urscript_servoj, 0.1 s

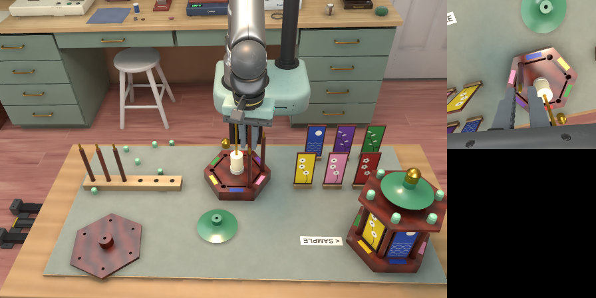R joints -3 15 -2 111 1 53 11, 489 11 199, 0 1 -100, -18 -98 -1, 15. Torso joints 519. Camera 1188 8 820, -74 -6 -67, -5 100 -4
servoj([-0.0451, 0.2669, -0.0275, 1.9416, 0.0164, 0.9292, 0.1847])
rq_move(220)
set_torso([0.519])

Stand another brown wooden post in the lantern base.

servoj([-0.0071, 0.2440, -0.0379, 1.9148, 0.0224, 0.9870, 0.1211])
